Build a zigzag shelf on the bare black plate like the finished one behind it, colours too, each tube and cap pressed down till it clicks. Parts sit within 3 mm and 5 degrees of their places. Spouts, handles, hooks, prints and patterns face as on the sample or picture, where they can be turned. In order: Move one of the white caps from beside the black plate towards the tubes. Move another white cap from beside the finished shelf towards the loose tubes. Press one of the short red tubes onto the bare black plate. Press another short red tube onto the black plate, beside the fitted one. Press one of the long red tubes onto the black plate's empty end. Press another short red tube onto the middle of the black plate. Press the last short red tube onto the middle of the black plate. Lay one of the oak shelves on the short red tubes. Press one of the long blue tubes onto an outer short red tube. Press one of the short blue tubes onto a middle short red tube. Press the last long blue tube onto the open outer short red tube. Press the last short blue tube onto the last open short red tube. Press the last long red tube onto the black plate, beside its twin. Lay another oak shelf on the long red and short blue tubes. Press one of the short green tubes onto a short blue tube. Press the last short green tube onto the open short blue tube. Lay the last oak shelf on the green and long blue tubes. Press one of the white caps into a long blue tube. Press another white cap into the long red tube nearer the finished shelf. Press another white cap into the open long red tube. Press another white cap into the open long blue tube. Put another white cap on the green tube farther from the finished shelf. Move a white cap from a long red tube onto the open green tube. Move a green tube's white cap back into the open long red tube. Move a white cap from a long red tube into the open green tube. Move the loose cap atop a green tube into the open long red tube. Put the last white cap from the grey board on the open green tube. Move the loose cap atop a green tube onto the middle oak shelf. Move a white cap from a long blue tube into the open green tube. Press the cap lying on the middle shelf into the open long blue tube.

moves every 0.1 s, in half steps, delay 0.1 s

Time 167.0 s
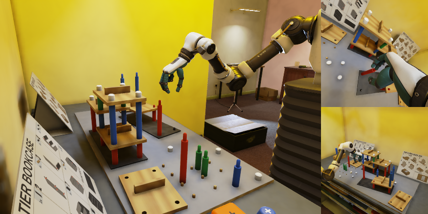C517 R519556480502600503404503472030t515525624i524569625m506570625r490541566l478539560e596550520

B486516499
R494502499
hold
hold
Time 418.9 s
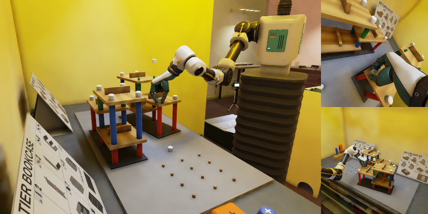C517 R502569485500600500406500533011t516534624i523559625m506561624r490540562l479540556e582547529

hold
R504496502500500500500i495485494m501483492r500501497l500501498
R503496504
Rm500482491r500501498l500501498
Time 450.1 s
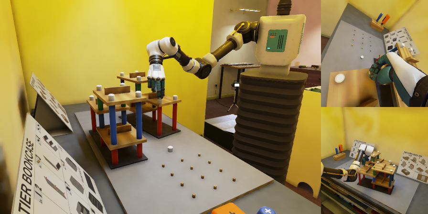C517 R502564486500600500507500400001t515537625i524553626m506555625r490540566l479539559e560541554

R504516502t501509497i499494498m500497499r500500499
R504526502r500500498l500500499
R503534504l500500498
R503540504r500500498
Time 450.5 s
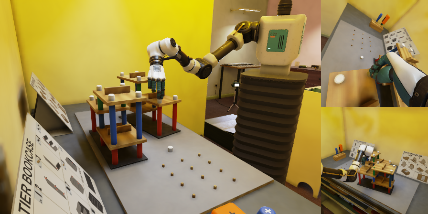C517 R503565486499600498507499400000t515541624i524551626m506551624r490540565l479539559e560542554

hold
R501540503
hold
R501538503i499496498
R501524503t501501499i499500499m500504501
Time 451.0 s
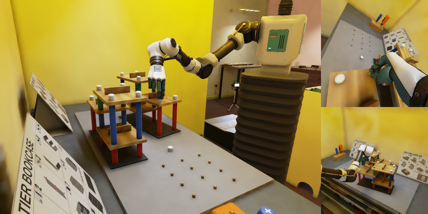C517 R503565486498600498507498400000t514541624i524551626m506551623r490540563l478539557e560541554

R501510503t501493501i500509501m500510502r500500502l501500501
R500500500t501487501i500510499m500515502l500500502
R501494498t501485501i501514500m501515502l500500502
R505492496i500512499m501514503r500500501
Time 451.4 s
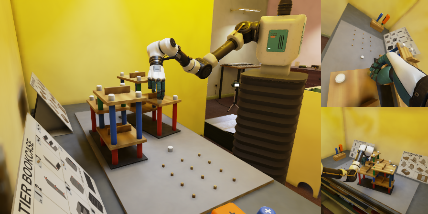C517 R503565486500600500507500400006t515536624i524557626m506556623r490540565l479539558e560541554

R506492497t500497500i499506500m500506501
Ri499501500m500500501
R504496500m500498500
R504504502i500499500
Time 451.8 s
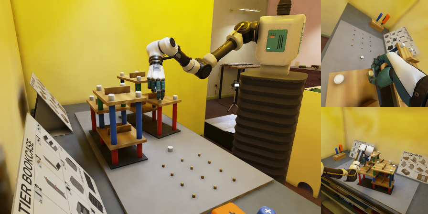C517 R503564486500600500507500400026t515527624i524568625m506568626r490540566l478539559e560541553

R502510501
hold
hold
R504496500
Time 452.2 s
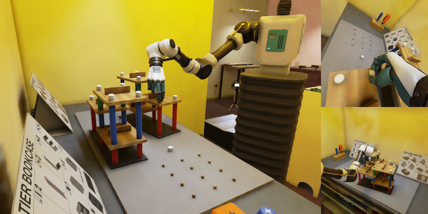C517 R502566486500600500507500400024t515527624i524567625m507567625r490540566l478539559e560542553

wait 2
R504504502
R504510502t500504500i500496500m500495500
R504508502
R503502499t500504500i500496500m500495500
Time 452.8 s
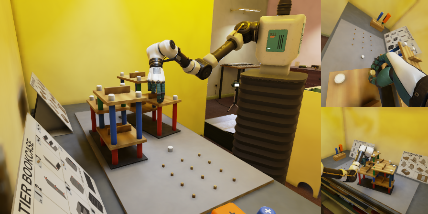C517 R503568486500600500507500400022t515528624i524566625m507566625r490540566l478539559e560542553

Rt500504500i500495500m500495500
Rt500499500m500500499
Rt500506498i500498499m500497498
Rt501519494i499494498m499491496r500500498l500500498
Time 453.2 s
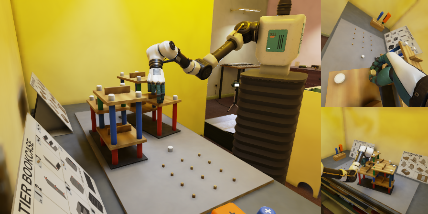C517 R502568486500600500507500400016t515530625i524560626m507562625r490540566l478539559e561542553

Rt502525491i498491496m499488495r500500497l501500497
hold
R504492500i498490497r500500497l501501497
R504488500r500500497
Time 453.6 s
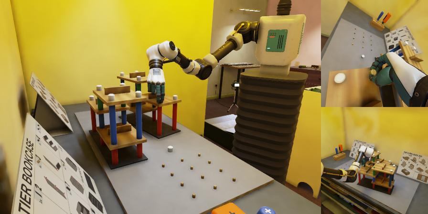C517 R502569486500600500507500400012t516533624i523560625m506560625r491540563l479539557e561542553

Rt502524491i498490496m500488495l500500498
Rt502527489i498488495m500486494r500500497l500500498
Rt503530487i498487494m499485493l500500498
Rt503531486r499501497l500501498
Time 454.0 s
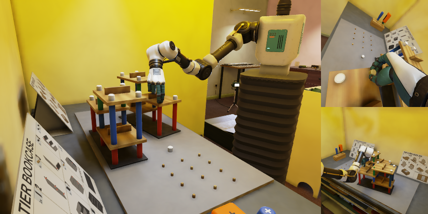C517 R502568486500600500507500400012t516533624i523559625m507560625r491540559l479540554e561543554

Rt502523491i498490497m499489495r500501499
R503492499t501508498i499497500m501496499r500500501l500500501
R503496499t500498500i500501500m501501500
Rt500497500i500503500m501504500
Rt500496500i500505500m501506500
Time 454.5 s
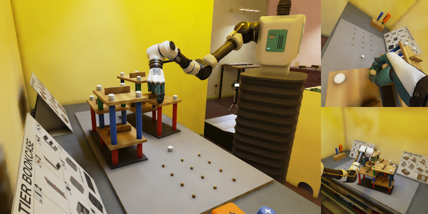C517 R502568486500600499507499400014t516531625i523560625m506560625r491540559l479540553e561542554

Rt500493500i500509500m500509500r500500502l500499502
R504496502t499494500i500506500m500506500r500500504l501498503
R504488502t499497500m499503500r500500504
R504476502r500500504l500500502
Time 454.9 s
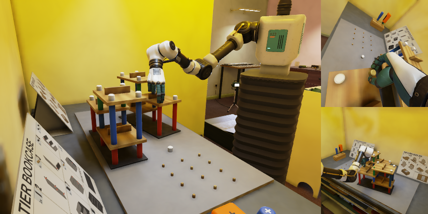C517 R503568486500600500507500400029t516524624i523568625m507569625r491540561l479539555e561542553

R506464497500502500500t500501500l500500502
R509458487500504500500
R518466466502508501500r499500501l500500502
R524484449503512499500
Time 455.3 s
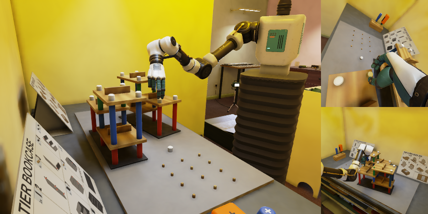C517 R503562485500600499505499400030t515524624i523569625m506570625r491540565l479538558e560541552

R525514439500516500500r500500501
R524542438500518500500
R519564442500520500500
R516576448499520502500
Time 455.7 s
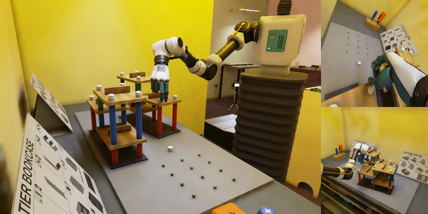C517 R508565472501600501494501400029t515524624i523569625m506570625r490540566l478539559e566542542

R515584449499520502500
R517586450500520500500
R516584452499520502500
R517582455501520503500
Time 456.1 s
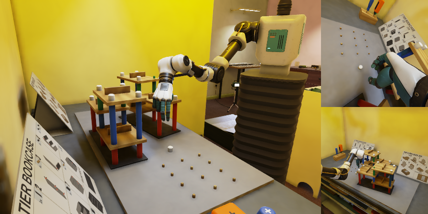C517 R510583461501600500480501402029t515524624i523569625m506570625r490540566l478539559e574545534

R519574460499518502500
R517560468499516502500
R511542479499512502500
R508522489499506502500
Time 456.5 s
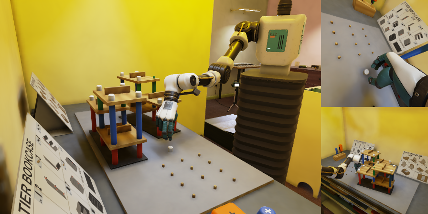C517 R514599452501600501467501406029t515524624i523569625m506570625r490540566l478539559e579544528

R506508497
R504500500
hold
hold
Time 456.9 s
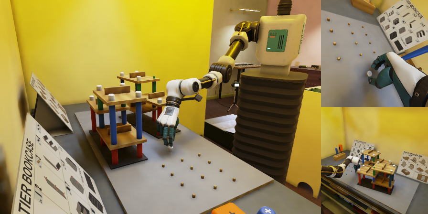C517 R514603451500600500464500407029t515524624i523569625m506570625r490540566l478539559e580543526

R502504501
R502512501499502502500
R502518501
R502520501t500505500i500496500m500495500
R502518501
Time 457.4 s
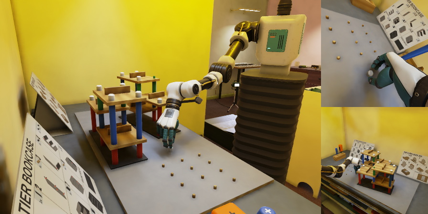C517 R514606451500600500463500407029t515524624i523569625m506570625r490540566l478539559e580543526

R504512502t500505500i500496500m500495500
R504504502t500504500i500496500m500495500
Rt500504500i500496500m500495500
Rt500504500i500496500m500495500
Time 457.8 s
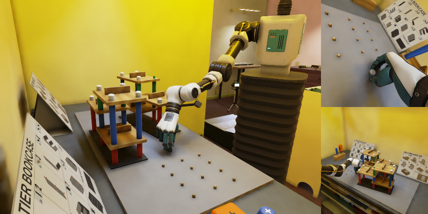C517 R514609451500600500463500407018t515530624i523564625m506563625r490540566l478539559e580541525

Rt500501500i500499500m500499500
Rt500510497i500496499m500496498r500500499l500501499
Rt502520493i499492497m500491495r500500497l501501498
Rt502526490i498488496m499488494l501501497
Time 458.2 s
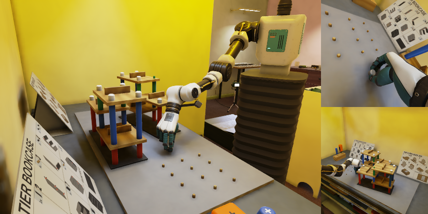C517 R514609451500600500463500407014t515532624i524562625m506561626r490540565l478539559e580541525

Rr500500497
Rm499487494r500500497l500500498
R504496500i498488495r500500497l500500498
Rr500500497l500500498
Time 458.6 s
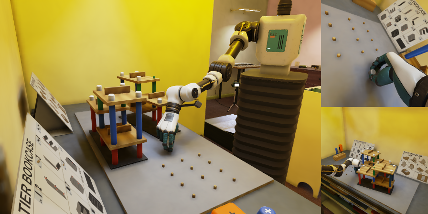C517 R514609451500600500463500407012t516534624i524561625m505561625r490540562l479540556e580541525

hold
R502494501i498488496r500501497l500501498
R502486501
R504476502
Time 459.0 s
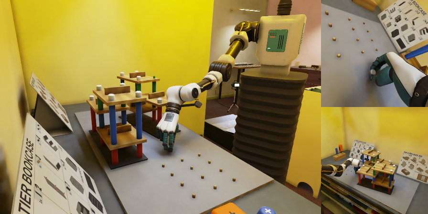C517 R514609451500600500463500407012t516533624i524561625m505561625r490541558l479540553e580541525

R505466503r499501498l500501498
R503452506
R501432516500496500500
R501418528500494500500r500502499
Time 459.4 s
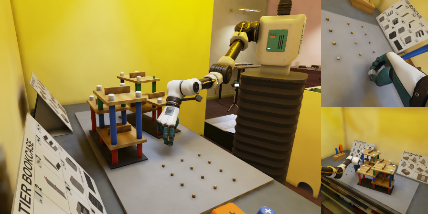C517 R514601451500600500464500407012t516533624i524561625m505561625r490542556l478542551e581544527

R500410543500492500500
R503412556499488497500
R501416564499486497500
R500420568501484498500
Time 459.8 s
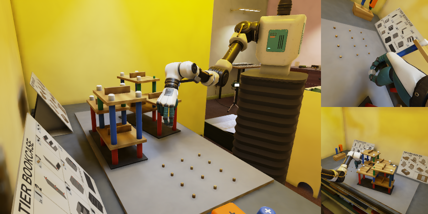C517 R514584461500600499470499404012t516533624i524561625m505561625r490543555l478542551e579550535

R499422572500484500500
R497424575500484500500
R495428579499484497500
R490432583499484497500
